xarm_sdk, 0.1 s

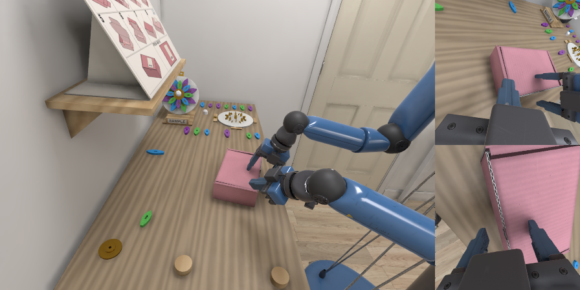R 535 -64 67, 34 5 -94, 93 13 35, 70. L 526 86 129, 71 -41 -58, -25 -91 33, 0. Base. Camera 472 617 576, 27 -80 -53, -93 -36 7
right.set_servo_cartesian([534.7, -63.8, 66.6, 159.8, -0.3, 97.8])
right.set_gripper_position(637)
left.set_servo_cartesian([525.7, 85.9, 128.8, 150.0, -48.1, 7.7])
left.set_gripper_position(0)
base.move(0.0, 0.0, 0.0)

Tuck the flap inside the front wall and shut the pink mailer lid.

right.set_servo_cartesian([534.9, -63.8, 87.3, 160.1, -0.3, 97.7])
right.set_gripper_position(634)
left.set_servo_cartesian([527.2, 85.4, 128.4, 149.9, -48.1, 7.7])
base.move(0.1, 0.0, 0.0)
